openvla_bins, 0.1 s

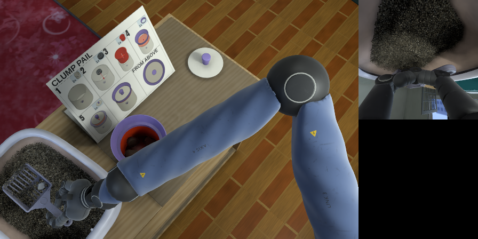R -366 255 1005, -71 27 66, -1 92 -38, 0, tips 0 -1 164, 15 -26 118, -15 33 179. Base. Camera 1173, 0 -40 -92

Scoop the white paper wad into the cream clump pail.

125 130 127 128 128 126 0 128 128 128 128 129 129 128 128 128 128 128 128
